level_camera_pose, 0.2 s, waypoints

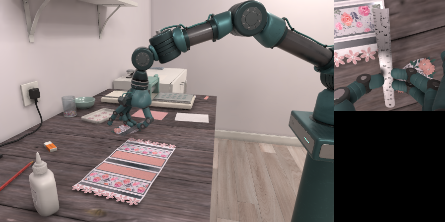R -110 332 795, -12 99 -1, -90 -11 43, 10, tips 0 -17 128, 35 87 141, 12 10 130, -12 11 130, -35 87 140. Camera 370, 1 32 95, 100 -2 0
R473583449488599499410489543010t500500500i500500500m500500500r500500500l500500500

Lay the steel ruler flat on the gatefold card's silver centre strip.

R473583449487599499410489543000t500503499i500499501m500498499r500498499l500498501
